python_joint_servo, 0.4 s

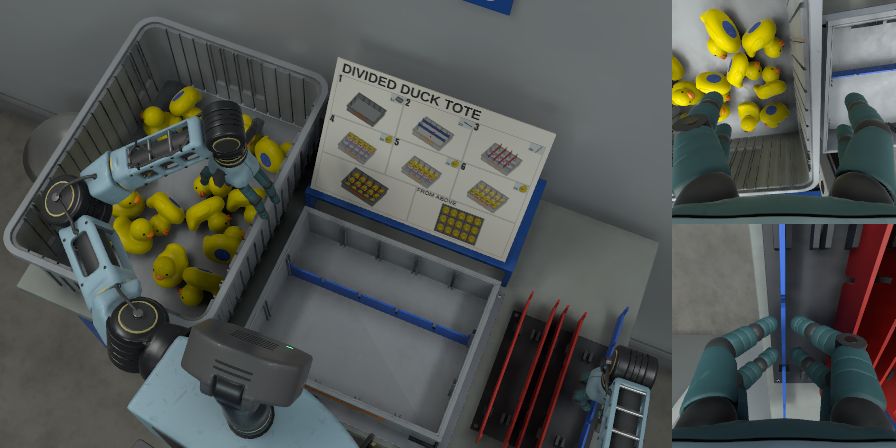R joints 76 74 -89 85 -93 77 93, 466 -460 55, 0 0 -100, -15 99 0, 12, tips 18 -14 131, 19 14 131, -19 14 131, -19 -14 131. L joints 70 65 -48 116 93 -115 138, 410 290 255, 0 0 -100, 0 -100 0, 112, tips 19 66 131, 19 -66 131, -19 -66 131, -19 66 131. Torso joints 592. Base. Camera -103 -261 1699, 34 23 -91, 53 -85 -1
right.servo_j([1.319, 1.293, -1.558, 1.492, -1.622, 1.338, 1.629])
right.gripper.move(0.012)
right.move_thumb(0.018, -0.014, 0.131)
right.move_index(0.019, 0.014, 0.131)
right.move_middle(-0.019, 0.014, 0.131)
right.move_ring(-0.019, -0.014, 0.131)
left.servo_j([1.225, 1.137, -0.837, 2.017, 1.620, -2.007, 2.409])
left.gripper.move(0.112)
left.move_thumb(0.019, 0.066, 0.131)
left.move_index(0.019, -0.066, 0.131)
left.move_middle(-0.019, -0.066, 0.131)
left.move_ring(-0.019, 0.066, 0.131)
torso.move(0.592)
base.move(0.000, 0.000, 0.000)

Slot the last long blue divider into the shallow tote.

right.servo_j([1.301, 1.289, -1.565, 1.486, -1.627, 1.311, 1.630])
right.move_thumb(0.018, -0.013, 0.131)
right.move_ring(-0.019, -0.013, 0.131)
